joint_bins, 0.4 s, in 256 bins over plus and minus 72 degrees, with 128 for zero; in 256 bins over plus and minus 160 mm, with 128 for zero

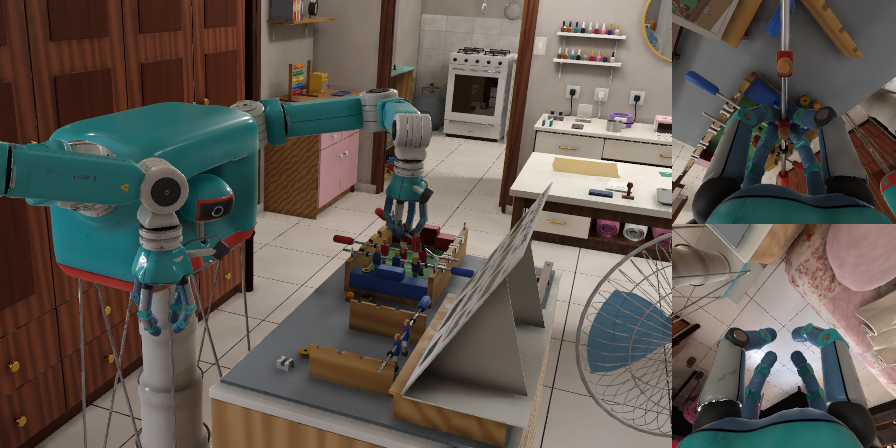R joints 115 107 -112 143 103 -78 142, 270 -367 181, 0 -1 -100, 1 -100 1, 27, tips 0 -20 123, 21 0 123, 0 20 123, -21 0 123. L joints 89 52 -72 97 -82 91 -30, 471 181 188, 0 0 -100, -5 -100 0, 15, tips 0 15 123, 14 0 123, 0 -14 123, -14 0 123. Torso joints 489. Base. Camera 852 -1131 675, -36 87 -33, 92 39 4

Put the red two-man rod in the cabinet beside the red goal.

128 128 128 128 128 128 128 55 128 128 128 128 128 128 128 128 128 128 128 128 122 150 130 139 130 127 145 0 128 128 128 128 128 128 128 128 128 128 128 128 128 128 128 128
